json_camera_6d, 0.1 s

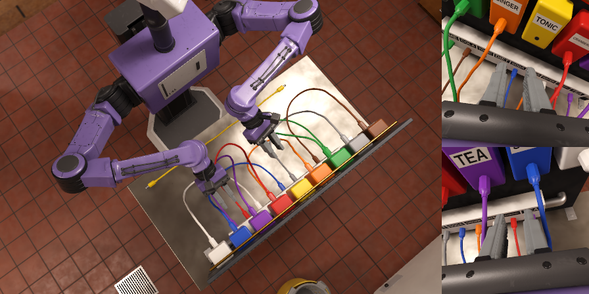R 23 173 1074, 52 74 42, -80 60 -7, 26. L 175 11 1065, 58 69 44, -64 71 -28, 26. Base. Camera 1345, -1 -21 -98
{"right": {"position": [0.023, 0.173, 1.074], "rotation": [0.308, 0.298, -0.904, -0.798, 0.598, -0.074], "gripper": 0.026}, "left": {"position": [0.175, 0.011, 1.065], "rotation": [0.508, 0.119, -0.853, -0.640, 0.715, -0.282], "gripper": 0.026}, "base": [0.000, 0.000, 0.000]}

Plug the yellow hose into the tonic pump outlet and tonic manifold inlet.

{"right": {"position": [0.000, 0.156, 1.048], "rotation": [0.263, 0.329, -0.907, -0.857, 0.512, -0.063], "gripper": 0.026}, "left": {"position": [0.188, -0.025, 1.095], "rotation": [0.557, 0.040, -0.829, -0.483, 0.828, -0.285], "gripper": 0.026}, "base": [0.000, 0.000, 0.000]}
